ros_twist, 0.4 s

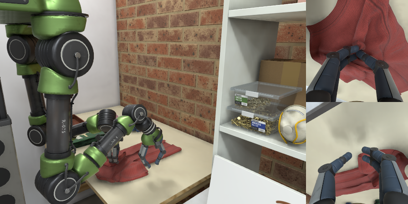R 399 -206 87, 0 0 -100, -96 29 0, 23, tips 0 -21 145, 12 20 147, -12 19 146. L 329 -15 39, 0 1 -100, 75 67 1, 0, tips 0 6 145, 12 -4 145, -12 -6 145. Base. Camera -131 -867 587, 61 75 -27, 78 -63 0

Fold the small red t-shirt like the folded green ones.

right_twist: {linear: {x: 0.000, y: 0.000, z: 0.000}, angular: {x: 0.00, y: 0.00, z: 0.00}}
right_gripper: {position: 0.023}
right_thumb: {thumb_x: 0.000, thumb_y: 0.000, thumb_z: 0.000}
right_index: {index_x: 0.000, index_y: 0.000, index_z: 0.000}
right_middle: {middle_x: 0.000, middle_y: 0.000, middle_z: 0.000}
left_twist: {linear: {x: -0.003, y: -0.005, z: -0.002}, angular: {x: 0.00, y: 0.00, z: 0.00}}
left_gripper: {position: 0.000}
left_thumb: {thumb_x: 0.000, thumb_y: 0.022, thumb_z: 0.017}
left_index: {index_x: 0.000, index_y: -0.021, index_z: 0.012}
left_middle: {middle_x: 0.000, middle_y: -0.020, middle_z: 0.011}
cmd_vel: {linear: {x: 0.000, y: 0.000}, angular: {z: 0.000}}
